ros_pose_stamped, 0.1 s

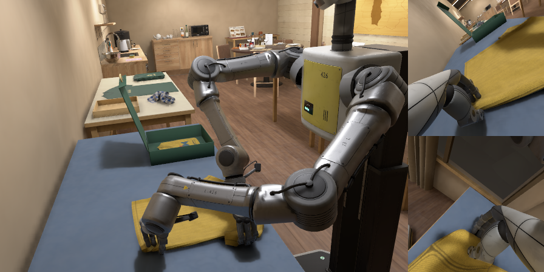R 453 182 22, 0 -10 -100, 3 99 -10, 29, tips 15 28 134, 24 74 135, 7 73 135, -11 73 131. L 714 149 18, 2 -10 -100, -23 97 -10, 24, tips 15 -30 134, 25 -70 135, 6 -71 135, -11 -71 132. Base. Camera 714 928 649, -19 -91 -36, -97 22 -7
right_pose: {position: {x: 0.4531, y: 0.1816, z: 0.0224}, orientation: {x: -0.016, y: -0.999, z: 0.048, w: 0.001}}
right_gripper: {position: 0.0290}
right_thumb: {thumb_x: 0.0149, thumb_y: 0.0283, thumb_z: 0.1340}
right_index: {index_x: 0.0245, index_y: 0.0740, index_z: 0.1348}
right_middle: {middle_x: 0.0066, middle_y: 0.0730, middle_z: 0.1349}
right_ring: {ring_x: -0.0113, ring_y: 0.0731, ring_z: 0.1314}
left_pose: {position: {x: 0.7138, y: 0.1492, z: 0.0180}, orientation: {x: -0.116, y: 0.992, z: -0.049, w: 0.007}}
left_gripper: {position: 0.0242}
left_thumb: {thumb_x: 0.0152, thumb_y: -0.0301, thumb_z: 0.1340}
left_index: {index_x: 0.0248, index_y: -0.0705, index_z: 0.1354}
left_middle: {middle_x: 0.0062, middle_y: -0.0706, middle_z: 0.1351}
left_ring: {ring_x: -0.0111, ring_y: -0.0708, ring_z: 0.1316}
base: {forward: 0.0000, left: 0.0000, turn_left: 0.000}

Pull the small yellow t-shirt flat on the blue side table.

right_pose: {position: {x: 0.4535, y: 0.1803, z: 0.0211}, orientation: {x: -0.016, y: -0.999, z: 0.048, w: 0.001}}
right_gripper: {position: 0.0221}
right_thumb: {thumb_x: 0.0157, thumb_y: 0.0322, thumb_z: 0.1340}
right_index: {index_x: 0.0245, index_y: 0.0714, index_z: 0.1348}
right_middle: {middle_x: 0.0066, middle_y: 0.0692, middle_z: 0.1349}
right_ring: {ring_x: -0.0113, ring_y: 0.0681, ring_z: 0.1313}
left_pose: {position: {x: 0.7137, y: 0.1474, z: 0.0164}, orientation: {x: -0.116, y: 0.992, z: -0.051, w: 0.007}}
left_gripper: {position: 0.0172}
left_thumb: {thumb_x: 0.0158, thumb_y: -0.0339, thumb_z: 0.1339}
left_index: {index_x: 0.0248, index_y: -0.0656, index_z: 0.1354}
left_middle: {middle_x: 0.0062, middle_y: -0.0661, middle_z: 0.1351}
left_ring: {ring_x: -0.0111, ring_y: -0.0651, ring_z: 0.1316}
base: {forward: -0.0001, left: 0.0000, turn_left: 0.000}
